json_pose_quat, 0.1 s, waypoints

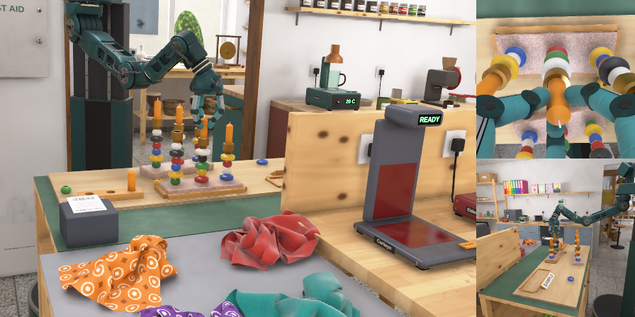R 437 496 225, 0 0 -100, -3 -100 0, 17, tips 0 -15 152, 16 9 152, -14 8 152. Base. Camera 1950 678 525, -97 -5 -26, -7 100 6
{"arm": {"position": [0.437, 0.496, 0.225], "rotation": [0.002, -1.000, 0.014, 0.000], "gripper": 0.017, "thumb": [0.000, -0.015, 0.152], "index": [0.016, 0.009, 0.152], "middle": [-0.014, 0.008, 0.152]}, "base": [0.000, 0.000, 0.000]}

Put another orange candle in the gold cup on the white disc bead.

{"arm": {"thumb": [0.000, -0.016, 0.152], "index": [0.017, 0.009, 0.152], "middle": [-0.015, 0.008, 0.152]}}
